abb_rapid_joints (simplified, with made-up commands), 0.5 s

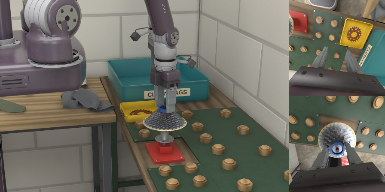R joints -29 39 36 83 0 22 -166, 408 5 159, 0 0 -100, 27 -96 0, 52. L joints 9 35 30 88 0 26 -10, 461 251 205, 0 0 -100, 4 100 0, 53. Torso joints 893. Base. Camera -35 -1293 670, 26 91 -33, 96 -28 0
T_ROB_R: MoveAbsJ [-29.2,39.0,35.8,83.4,-0.1,21.5,-166.4], v10, fine, tool0;
T_ROB_R: g_MoveTo 51.5;
T_ROB_L: MoveAbsJ [8.6,35.2,29.8,88.3,-0.4,26.4,-10.4], v10, fine, tool0;
T_ROB_L: g_MoveTo 52.7;
Set_torso [893.1];
Set_base [0.0,0.0,0.0];

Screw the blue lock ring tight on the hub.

T_ROB_R: MoveAbsJ [-29.2,39.0,35.7,83.3,0.0,21.8,-141.5], v10, fine, tool0;
T_ROB_R: g_MoveTo 28.5;
Set_base [0.1,0.1,0.0];
